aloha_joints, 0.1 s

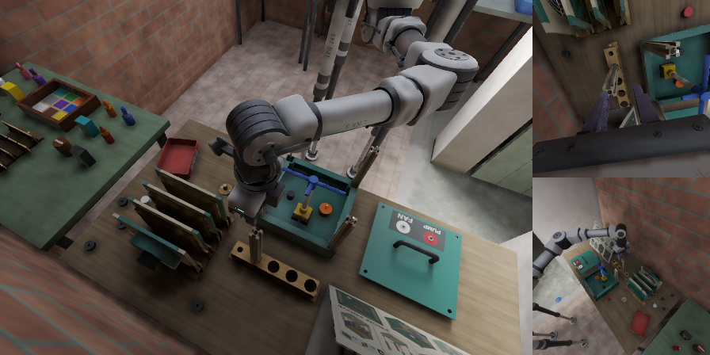R joints -28 102 89 68 78 95 49, 860 -71 281, 0 -1 -100, -100 -1 0, 37. Torso joints 669. Base. Camera 1059 35 748, -50 -22 -84, -45 89 3
[-0.495, 1.784, 1.560, 1.192, 1.368, 1.658, 0.856, 0.33, 0.669, 0.000, 0.000, 0.000]

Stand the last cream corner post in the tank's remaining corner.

[-0.451, 1.763, 1.582, 1.076, 1.393, 1.649, 0.933, 0.33, 0.669, 0.000, 0.000, 0.000]
